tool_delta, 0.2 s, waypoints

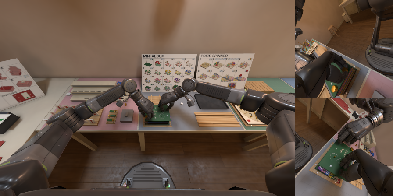R 116 528 369, 0 100 0, -100 0 0, 8, tips 16 35 124, 24 58 125, 6 59 125, -10 40 66, -22 39 59. L -10 527 314, 1 100 1, -86 0 50, 9, tips 14 -37 123, 24 -59 125, 4 -62 125, -10 -41 57, -21 -41 52. Base. Head 0 47. Camera 603, 0 75 66, 100 0 0

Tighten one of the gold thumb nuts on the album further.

R502499505500500500503t500498501i500500500m500500500l500500500 L505501499500501504491t503481492i497512495m501513494r500500500l500499499 B500500500
